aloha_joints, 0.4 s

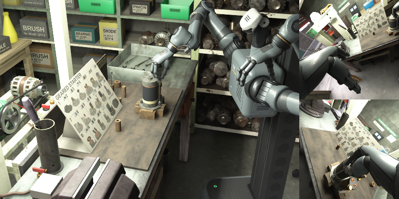R joints 124 82 -99 138 83 -61 73, 489 -77 1027, 3 1 -100, 97 25 4, 5, tips 15 37 124, 25 59 124, 6 58 125, -13 41 58. L joints -66 83 136 114 126 -115 25, 207 421 1250, 0 1 -100, -100 0 0, 96, tips 17 13 122, 29 -106 123, 6 -107 125, -18 -107 121. Torso joints 516. Base. Camera 675 1584 1848, -7 -87 -49, -100 8 -1
[-1.144, 1.451, 2.378, 1.995, 2.191, -2.011, 0.428, 1.00, 0.017, 0.013, 0.122, 0.029, -0.106, 0.123, 0.006, -0.107, 0.125, -0.018, -0.107, 0.121, 2.161, 1.429, -1.724, 2.414, 1.444, -1.062, 1.272, 0.05, 0.015, 0.037, 0.124, 0.025, 0.059, 0.124, 0.006, 0.058, 0.125, -0.013, 0.041, 0.058, 0.516, 0.000, 0.000, 0.000]

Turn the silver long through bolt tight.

[-1.144, 1.449, 2.373, 1.997, 2.190, -2.007, 0.426, 1.00, 0.017, 0.013, 0.122, 0.029, -0.106, 0.123, 0.006, -0.107, 0.125, -0.018, -0.107, 0.121, 2.281, 1.081, -1.758, 2.256, 1.593, -1.555, 2.112, 0.00, 0.020, 0.050, 0.120, 0.024, 0.053, 0.123, 0.006, 0.051, 0.122, -0.013, 0.042, 0.057, 0.516, 0.000, 0.000, 0.000]
